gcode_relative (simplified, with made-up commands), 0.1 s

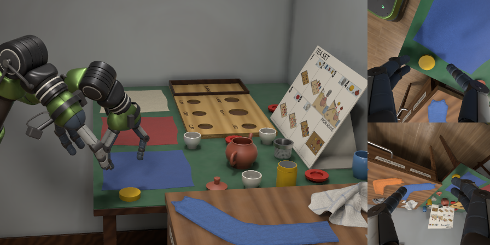R 568 -450 253, 35 24 -91, -57 82 0, 90, tips 0 -54 145, 12 53 147, -12 53 147. L 640 -135 97, -1 1 -100, 88 47 0, 73, tips 0 45 145, 12 -45 146, -12 -45 146. Base. Camera 645 -1594 763, 9 93 -36, 100 -9 2

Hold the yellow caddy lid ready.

T2 G91 G1 X1.7 Y-4.4 Z-3.8 A-0.2 B-0.3 C-0.7 S73.3
T2 M100 (thumb) 0.0 5.1 -0.5
T2 M100 (index) 0.0 -4.5 -0.1
T2 M100 (middle) 0.0 -4.5 -0.1
